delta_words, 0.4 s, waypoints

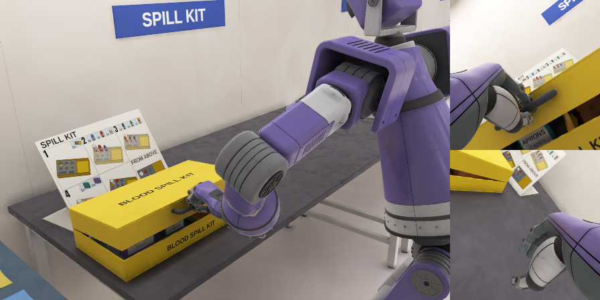R 237 477 1445, 0 100 1, -99 0 11, 36, tips 15 21 125, 24 72 126, 6 72 125, -10 40 66. L -99 524 1003, -58 63 52, 48 77 -42, 0, tips 15 -40 123, 26 -51 125, 6 -49 124, -10 -43 56. Base. Camera 649, -1 35 94, 100 4 0

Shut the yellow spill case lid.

R right 1 open 1t500500500i500500500m500500500r500500500 L right 3 down 11 near 3 tipaway 0t503485494i494512495m500503498r500500500 B500500500
